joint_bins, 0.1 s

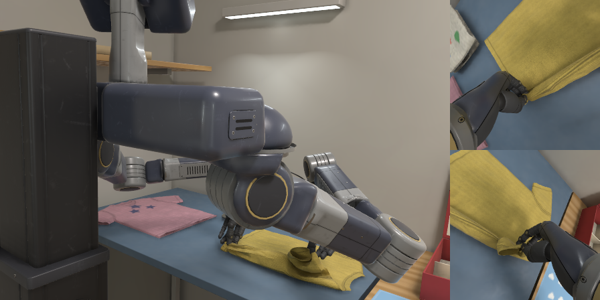R joints 28 67 -70 81 52 -94 44, 533 -124 74, -37 -1 -93, 93 0 -37, 0, tips 18 54 119, 30 55 125, 4 53 124, -12 50 122, -28 52 110. L joints 28 69 -78 71 63 -92 40, 518 137 30, -55 0 -84, -84 0 55, 0, tips 12 -53 119, 19 -60 126, 3 -57 126, -12 -51 122, -28 -53 109. Torso joints 508. Base. Camera -367 -507 484, 79 60 -16, 61 -79 4

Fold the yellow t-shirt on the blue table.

124 129 129 118 129 130 124 0 128 128 128 128 128 128 128 128 128 128 128 128 128 128 128 126 129 129 124 130 127 126 0 128 128 128 128 128 128 128 128 128 128 128 128 128 128 128 128 128 128 128
